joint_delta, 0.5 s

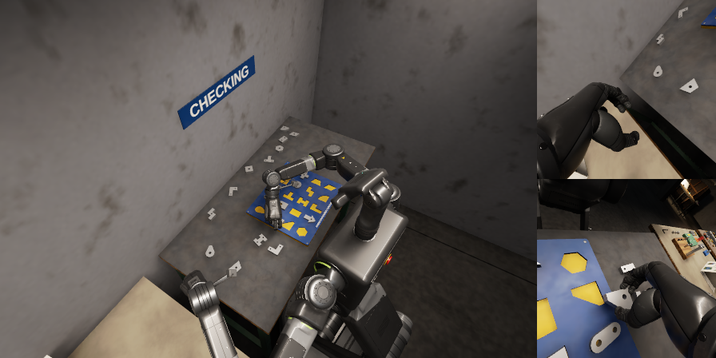R joints 79 27 -87 92 114 -76 -75, 373 -21 914, 0 0 -100, -71 71 0, 31, tips 16 24 124, 24 70 126, 6 69 125, -9 41 58, -21 40 52. L joints 115 105 -94 126 88 -72 13, 332 420 1066, 0 0 -100, -98 18 0, 44, tips 15 -17 124, 24 -76 125, 7 -76 125, -10 -40 66, -21 -39 59. Torso joints 312. Base. Camera -86 518 2050, 44 -48 -76, -75 -66 -3

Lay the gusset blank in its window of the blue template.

R475558488572492471436485t501520495i498489497m500489496r499502498l500501499 L499501499499499502499499t500501500m500500500r500500500l500500500 T501
